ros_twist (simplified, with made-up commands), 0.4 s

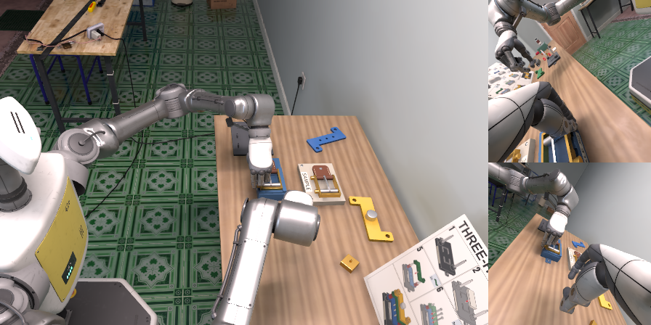R 654 35 135, 5 16 -99, 29 94 17, 8, tips 17 33 123, 18 68 124, 7 47 80, -11 43 71. L 593 245 48, 5 -2 -100, -7 100 -2, 0, tips 17 -43 135, 19 -53 135, 7 -49 68, -11 -47 61. Base. Camera 473 -526 870, 7 72 -69, 100 -4 7

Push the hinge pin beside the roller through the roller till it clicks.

right_twist: {linear: {x: -0.004, y: 0.000, z: 0.003}, angular: {x: 0.00, y: 0.00, z: 0.00}}
right_gripper: {position: 0.008}
right_thumb: {thumb_x: 0.000, thumb_y: 0.000, thumb_z: 0.000}
right_index: {index_x: 0.000, index_y: 0.000, index_z: 0.000}
right_middle: {middle_x: 0.000, middle_y: 0.000, middle_z: 0.000}
right_ring: {ring_x: 0.000, ring_y: 0.000, ring_z: 0.000}
left_twist: {linear: {x: -0.021, y: -0.001, z: 0.052}, angular: {x: 0.00, y: 0.00, z: 0.00}}
left_gripper: {position: 0.000}
left_thumb: {thumb_x: 0.005, thumb_y: -0.037, thumb_z: -0.023}
left_index: {index_x: 0.009, index_y: 0.036, index_z: -0.023}
left_middle: {middle_x: 0.000, middle_y: 0.000, middle_z: 0.003}
left_ring: {ring_x: 0.000, ring_y: 0.003, ring_z: 0.004}
cmd_vel: {linear: {x: 0.000, y: 0.000}, angular: {z: 0.001}}
